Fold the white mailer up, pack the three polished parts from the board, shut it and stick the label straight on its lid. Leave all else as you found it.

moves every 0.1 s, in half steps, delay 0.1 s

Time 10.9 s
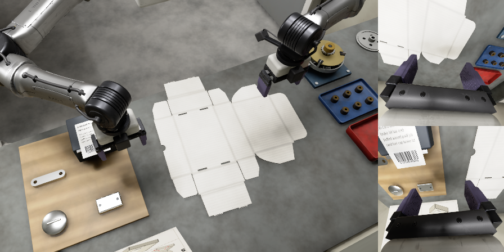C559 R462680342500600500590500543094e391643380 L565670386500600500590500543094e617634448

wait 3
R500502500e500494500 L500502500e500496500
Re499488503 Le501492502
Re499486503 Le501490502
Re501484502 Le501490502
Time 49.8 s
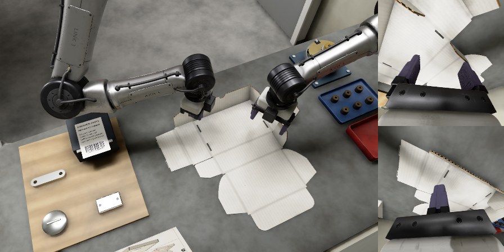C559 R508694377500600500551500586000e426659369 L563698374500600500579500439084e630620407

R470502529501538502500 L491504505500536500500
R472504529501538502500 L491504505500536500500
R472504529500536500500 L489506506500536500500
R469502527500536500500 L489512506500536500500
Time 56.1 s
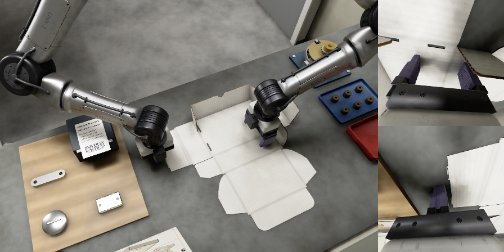C559 R481717353500600500591500542000e406651378 L559716376500600500542500409083e622627403

R510504505
R513504506
R513502508
R511498507
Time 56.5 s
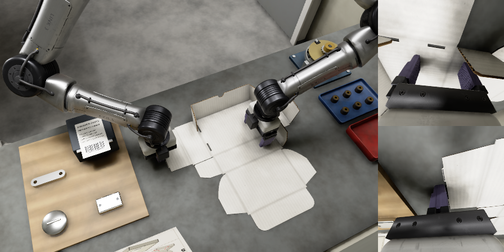C559 R483717354500600500591500542000e407653378 L559716376500600500542500409083e623627404

R506492504
R505482502
R508474504
R513468506
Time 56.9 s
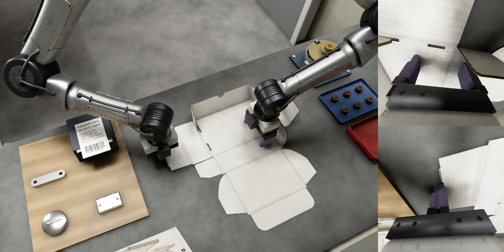C559 R484713354499600500591501542000e407652377 L559716376500600500542500409083e623627404

R518466509
R528466514
R533468516
R541474520
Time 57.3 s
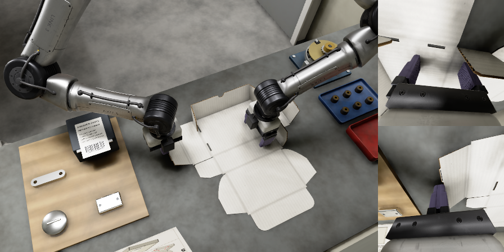C559 R488706356499600500591501542000e409653376 L559716376500600500542500409083e623627404

R543482521
R543492521
R538498519
R536502517
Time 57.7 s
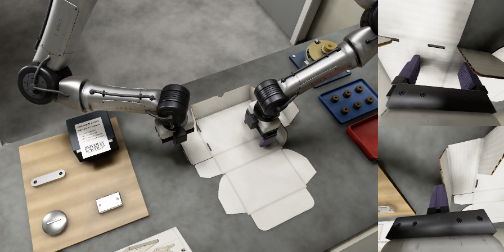C559 R497703360500600500590500543000e416658375 L559716376500600500542500409083e622627403

R536508517
R536516517
R533522516
R528528514
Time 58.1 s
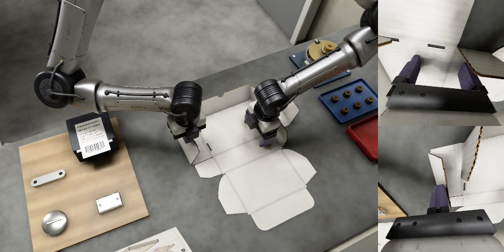C559 R505706364500600500591500542000e424662377 L559716376500600500542500409083e622627403

R523532511
R516532509
R508522506
R494474500
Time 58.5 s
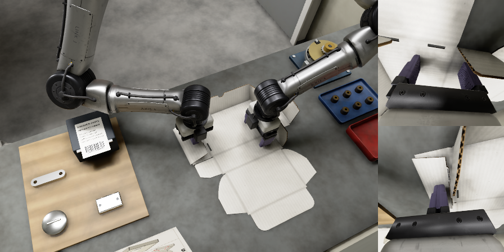C559 R509712366500600500591500542000e428665379 L559716376500600500542500409083e622627403

R479428488e482480472
R471420464e476470462
R471436440
R491466418
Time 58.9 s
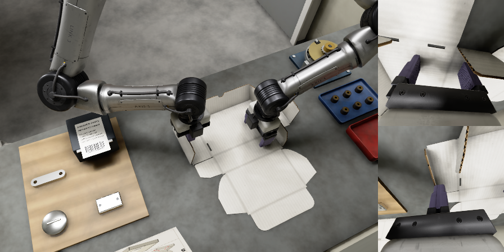C559 R504697359500600500591500542000e423660372 L559716376500600500542500409083e622627403

R511494403
R520520409
R515542427
R505572460
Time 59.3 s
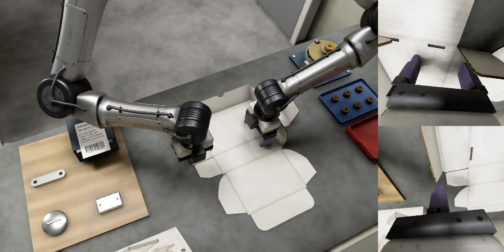C559 R507701340500600501591500542000e429658365 L559716376500600500542500409083e622627403

R501590489
R495570504
R496534501
R497510499
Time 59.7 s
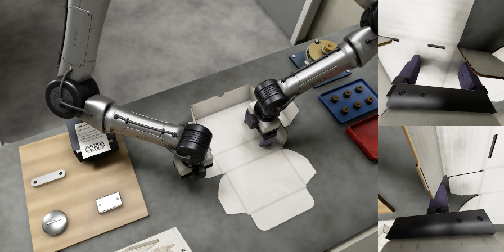C559 R507714338500600500591500542000e431661368 L559716376500600500542500409083e622627403

hold
hold
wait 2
R500510500
R503518503
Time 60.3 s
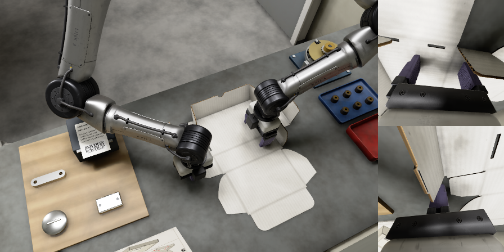C559 R507715338500600500591500542000e432661368 L559716376500600500542500409083e622627403

R506514504
R508504506
R513504506
R515502507
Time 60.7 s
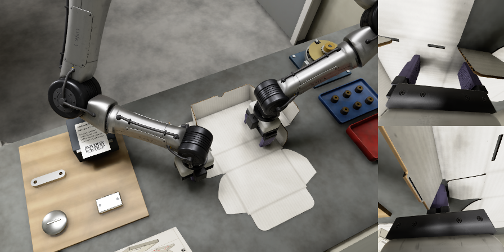C559 R509717339500600500591500542000e433662369 L559716376500600500542500409083e623627404

R511496507
R506490504
R508480506
R511472507
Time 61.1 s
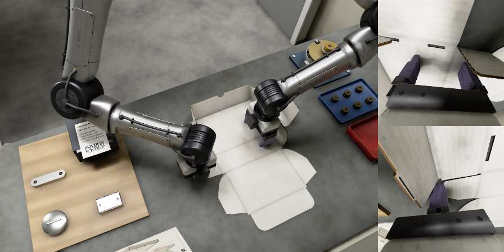C559 R510715340499600500591501542000e434662368 L559716376500600500542500409083e623627404

R516466509
R523462511
R531464517
R539468521
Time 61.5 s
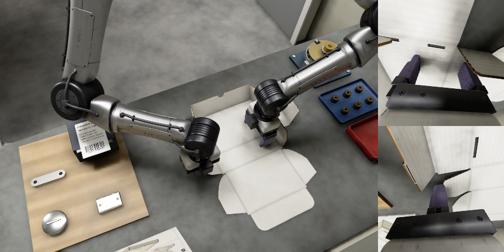C559 R513707341499600500590501543000e436662367 L559716376500600500542500409083e623627404

R546478524
R551490527
R554504528
R551512525
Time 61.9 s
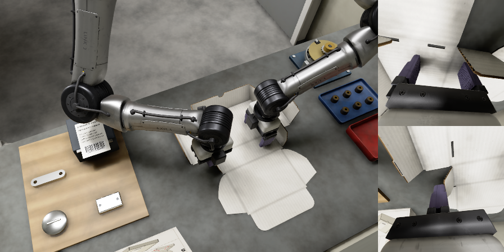C559 R522703346500600500591500543000e445664367 L559716376500600500542500409083e622627403

R545516521
R540526518e535506505
R532534514
R523538511
